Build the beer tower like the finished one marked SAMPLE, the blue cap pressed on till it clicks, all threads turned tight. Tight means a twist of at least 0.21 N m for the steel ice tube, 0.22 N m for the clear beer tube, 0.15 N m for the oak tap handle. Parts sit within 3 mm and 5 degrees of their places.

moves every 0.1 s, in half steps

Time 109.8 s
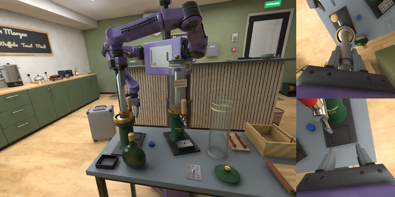C517 R465597459490589455403500522056e428482512 L463531416500600500567500425031e546462411

hold
L500502500500496500500
L500500500500472500500
L497498501500440500500
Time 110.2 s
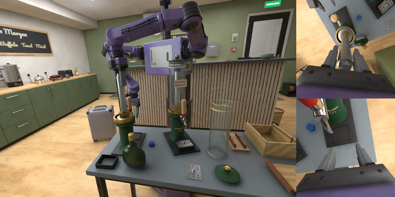C517 R465597458490589455403500522056e428482512 L464532416500600500569500427042e546462411

L499498502500402500500
L499498502500372500500
L500500500500354500500e499492504
L500500500500346500500
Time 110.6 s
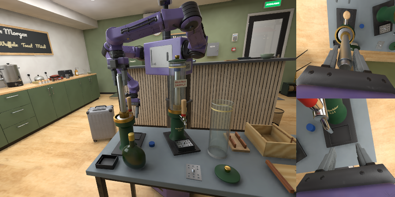C517 R465597458490589455403500522056e428482512 L463532416500600500597500477042e546462411

L500500500500342500500
L500500500500340500500
L500500500500340500500
L500500500500340500500
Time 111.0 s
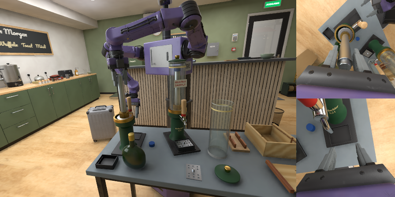C517 R465597459490589455403500522056e428482512 L463532416500600500582500558042e546461411

L500500500500340500500
L500500500500340500500
L500500500500340500500
L500500500500340500500
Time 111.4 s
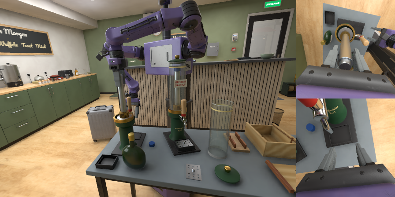C517 R465597458490589455403500522056e428482512 L463532416500600500511500599042e545461411

L502500501500340500500
L502498501500340500500
L501498503500340500500e500492504
L499498502500340500500
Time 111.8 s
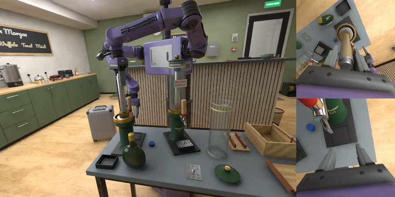C517 R465597458490589455403500522056e428482512 L463532416500600500432500574042e546461411

L499500502500340500500
L500500500500340500500
L500500500500340500500
L501500498500340500500
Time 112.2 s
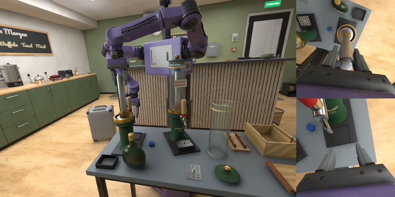C517 R465597458490589455403500522056e428482512 L463532417500600500400500498042e546460412

L500500500500342500500
L500500500500344500500
L500500500501362498500
L500500500500388500500
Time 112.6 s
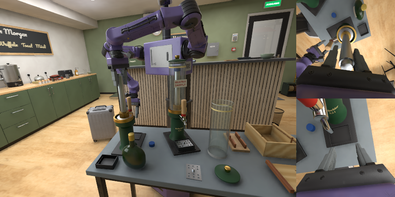C517 R465597458490589455403500522056e428482512 L463532416500600500434500425042e546460412

L500500500500424500500
L500500500500456500460
L500500500500478500460
L501500503501492498469
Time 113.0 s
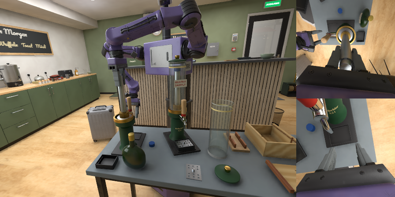C517 R465597458490589455403500522056e428482512 L463532416500600500462500408031e545460412

L503500503500498500500
L501500503500504500500
L501500503500528500500
L501500503500560500500
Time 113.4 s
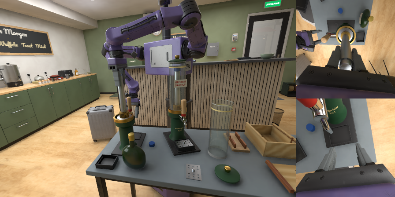C517 R465597458490589455403500522056e428482512 L463532416500600500461500408031e545460412

L501500503500600500500
L501500503500630500500
L503500503500650500500
L503500503500658500500
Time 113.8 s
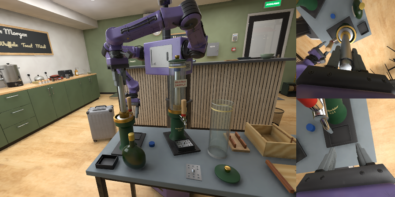C517 R465597458490589455403500522056e428482512 L463532416500600500417500445031e546460412

L503500503500662500500
L503500503500662500500e499498502
L503500503500662500500
L503500503500662500500
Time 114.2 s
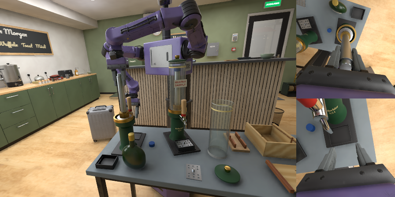C517 R465597458490589455403500522056e428482512 L463532416500600500403500526031e546460412

L503500503500664500500
L503500503500664500500
L503500503500664500500
L503500503500662500500
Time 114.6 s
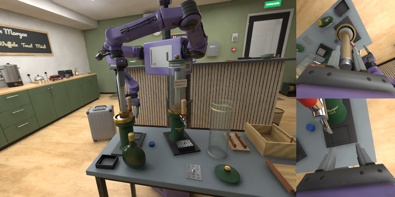C517 R465597458490589455403500522056e428482512 L463532416500600500456500590031e546461412

L503500503500662500500
L503500503500662500500
L503500503500664500500
L503500503500664500500
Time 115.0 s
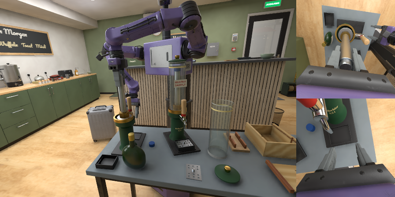C517 R465597458490589455403500522056e428482512 L463532416500600500538500592031e545462411

L503500503500664500500
L503500503500664500500
L503500503500664500500
L501500503500664500500
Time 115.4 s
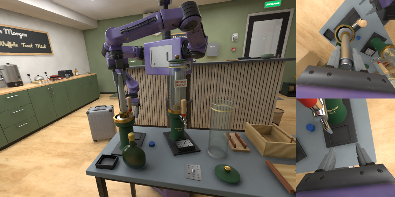C517 R465597458490589455403500522056e428482512 L463532416500600500595500532031e546462411

L501500503500662500500
L501500503500658500500
L501500503500640500500
L501500503500616500500
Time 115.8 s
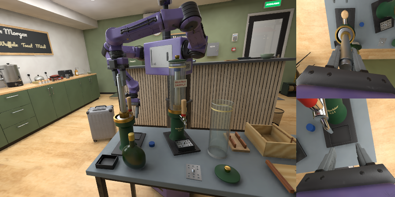C517 R465597458490589455403500522056e428482512 L463532416500600500588500452031e546462411

L501500503500576500500
hold
hold
hold
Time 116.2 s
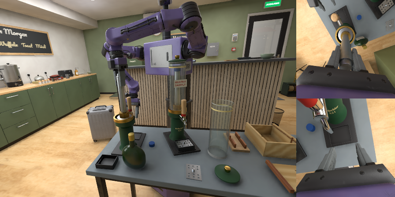C517 R465597458490589455403500522056e428482512 L463532416500600500568500426031e546462411

hold
hold
L501500503500502500511
hold
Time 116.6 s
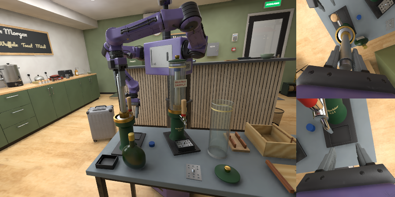C517 R465597458490589455403500522056e428482512 L463532416500600500567500425043e546462411

hold
hold
L500500500502494501500
L500500500502470501500
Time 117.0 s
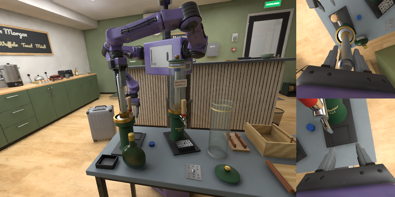C517 R465597458490589455403500522056e428482512 L463532416500600500567500426042e546462411

L498498499500440500500
L498498499500402500500e499494504
L500498500500374500500
L500500500500354500500
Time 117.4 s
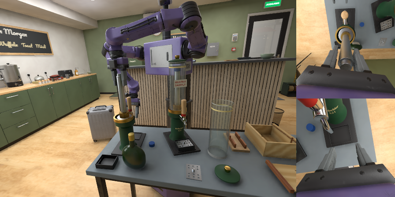C517 R465597458490589455403500522056e428482512 L463532416500600500595500467042e545462411

L500500500500346500500
L500500500500342500500
L500500500500340500500
L500500500500340500500
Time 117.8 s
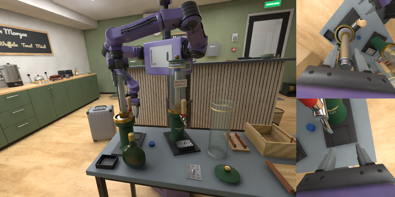C517 R465597458490589455403500522056e428482512 L463532416500600500587500548042e545462411

L500500500500340500500
L500500500500340500500
L502500501500340500500
L502500501500340500500e500492504
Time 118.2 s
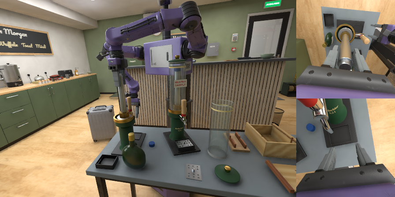C517 R465597458490589455403500522056e428482512 L463532416500600500521500598042e545462411

L502500501500340500500
L500500500500340500500
L500498500500340500500
L500500500500340500500
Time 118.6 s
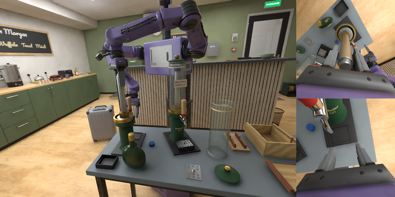C517 R465597458490589455403500522056e428482512 L463532416500600500441500581042e545461412

L500500500500340500500
L500500500500340500500
L500500500500340500500
L500500500500340500500
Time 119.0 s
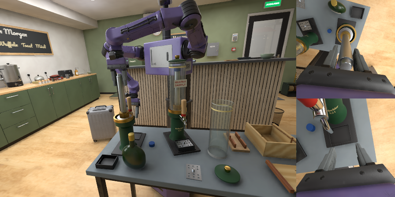C517 R465597458490589455403500522056e428482512 L463532416500600500400500509042e545461412

L500500500500340500500
L500500500500340500500
L500500500500344500500
L500500500500364500500
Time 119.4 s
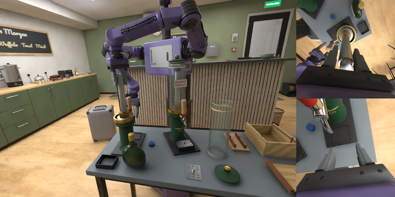C517 R465597458490589455403500522056e428482512 L463532416500600500427500432042e545460412

L500500500500388500500e498492506
L500498500500424500500
L500498500500454500460
L502498501500478500460
